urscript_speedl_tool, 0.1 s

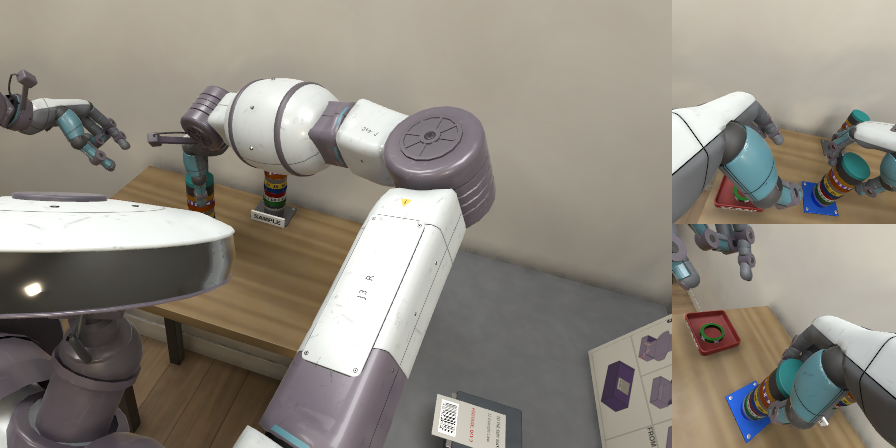R -220 628 891, 0 100 -1, -30 1 95, 49, tips 21 22 153, 31 91 154, 5 92 154. L -389 562 898, 71 71 -3, 1 -4 -100, 44, tips 22 -14 153, 21 -102 155, 8 -54 92. Camera 792, 7 61 79, 99 -12 0

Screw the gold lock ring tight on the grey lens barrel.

speedl(in_tool([0.000, 0.000, 0.000, 0.00, 0.00, 1.49]), a=5) # right
rq_move(181) # right
set_thumb([0.000, 0.000, 0.000]) # right
set_index([0.000, 0.000, 0.000]) # right
set_middle([0.000, 0.000, 0.000]) # right
speedl(in_tool([0.000, 0.000, 0.000, 0.00, 0.00, 0.00]), a=5) # left
rq_move(161) # left
set_thumb([0.000, 0.000, 0.000]) # left
set_index([0.000, 0.000, 0.000]) # left
set_middle([0.000, 0.000, 0.000]) # left
